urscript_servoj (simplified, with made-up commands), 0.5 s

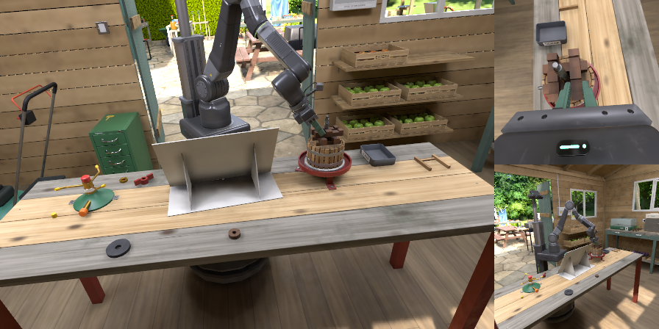R joints -16 37 90 47 36 98, 562 192 206, 27 52 -81, 89 -46 0, 21. Torso joints 511. Base. Camera 1309 -538 663, -76 42 -50, 52 85 -7
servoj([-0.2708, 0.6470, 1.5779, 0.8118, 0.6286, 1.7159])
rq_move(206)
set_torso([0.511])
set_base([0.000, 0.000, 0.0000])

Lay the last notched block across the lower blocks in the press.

servoj([-0.2695, 0.6615, 1.5802, 0.8273, 0.6189, 1.6963])
rq_move(174)
